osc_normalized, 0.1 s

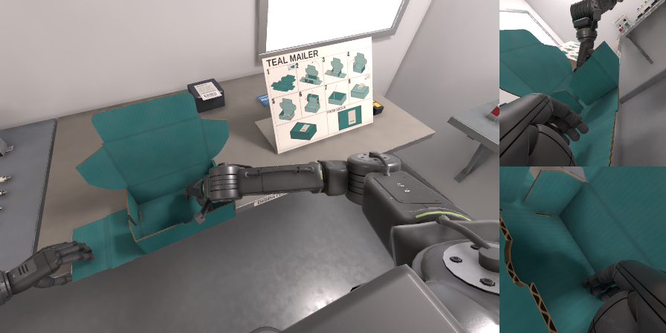R 490 -45 13, 3 1 -100, 89 46 4, 81, tips 13 -11 102, 18 89 104, 3 90 105, -11 90 103, -23 88 86. L 442 257 12, 17 -43 -89, -33 82 -46, 48, tips 12 -9 104, 18 -70 106, 3 -70 105, -11 -70 102, -23 -72 92. Base. Camera 121 -30 570, 60 -27 -75, -41 -91 0

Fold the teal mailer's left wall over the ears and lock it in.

[0.000, 0.000, 0.000, 0.000, 0.000, 0.000, -0.81, 0.000, 0.000, 0.000, 0.000, 0.000, 0.000, 0.001, 0.000, -0.006, 0.000, 0.000, 0.000, 0.000, 0.000, 0.000, -0.001, -0.017, 0.071, 0.000, 0.000, 0.000, -0.20, 0.000, 0.000, 0.000, 0.000, 0.000, 0.000, 0.000, 0.000, 0.000, 0.000, 0.000, 0.000, 0.000, 0.000, 0.000, 0.000, 0.000, 0.000]
